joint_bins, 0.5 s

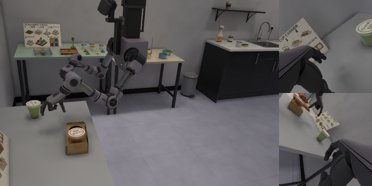R joints 10 24 120 -128 74 147, 474 -147 112, 34 14 -93, 61 72 33, 16, tips 15 25 108, 23 68 110, 5 44 75, -11 40 66, -27 37 60. L joints 37 17 97 17 -94 2, 621 373 144, 5 0 -100, -100 -1 -5, 96, tips 15 12 123, 26 -105 124, 5 -106 126, -11 -40 66, -27 -38 59. Torso joints 362. Base. Camera 725 1643 855, -42 -81 -42, -90 42 9

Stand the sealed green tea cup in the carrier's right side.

128 128 128 128 128 128 42 128 128 128 128 128 128 128 128 128 128 128 128 128 128 128 161 82 79 129 136 64 255 128 128 128 128 128 128 128 128 128 128 128 128 128 128 128 128 128 128 128
